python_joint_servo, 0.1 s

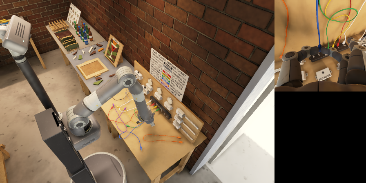R joints 10 51 -8 118 -56 -36 -14, 604 -58 973, 45 27 -85, 12 93 36, 5, tips 0 -17 159, 30 95 176, 0 11 160, -30 103 173. Torso joints 987. Base. Camera 19 -713 2280, 38 56 -74, 83 -56 0
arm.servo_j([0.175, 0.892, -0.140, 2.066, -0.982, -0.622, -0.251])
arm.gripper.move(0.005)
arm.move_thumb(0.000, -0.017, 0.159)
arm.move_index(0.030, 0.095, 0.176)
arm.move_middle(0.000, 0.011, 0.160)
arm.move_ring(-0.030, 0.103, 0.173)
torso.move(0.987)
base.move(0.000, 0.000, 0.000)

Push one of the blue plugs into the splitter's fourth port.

arm.servo_j([0.249, 1.022, -0.077, 1.878, -1.155, -0.701, -0.114])
arm.gripper.move(0.000)
arm.move_thumb(0.000, 0.000, 0.148)
arm.move_middle(0.000, -0.014, 0.142)
arm.move_ring(-0.030, 0.108, 0.170)
